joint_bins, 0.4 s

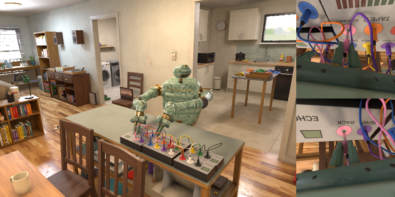R joints 95 18 -65 61 77 -88 62, 776 -146 104, 57 5 -82, -6 100 2, 12. L joints 109 8 -91 53 106 -69 28, 751 12 112, 45 -32 -83, 60 80 1, 12. Torso joints 186. Base. Camera 1949 523 758, -87 -41 -28, -42 90 -3

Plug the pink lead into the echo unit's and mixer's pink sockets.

126 128 127 129 126 131 128 0 126 127 128 127 126 130 127 0 128 128 128 128
